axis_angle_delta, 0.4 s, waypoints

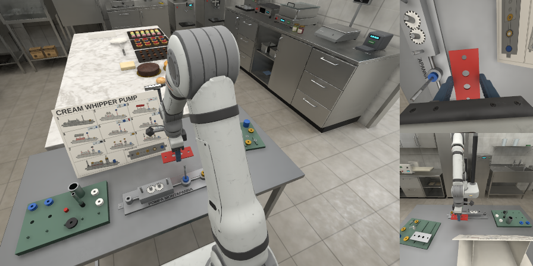R 534 12 96, 1 -1 -100, 100 -6 1, 55. Base. Camera 1 120 715, 68 -27 -68, -37 -93 0

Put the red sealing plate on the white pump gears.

position: -2.5 14.6 0.9; rotation: 0.12 0.04 0.99 3.8; gripper: 4.5
base: 0.0 0.0 0.0
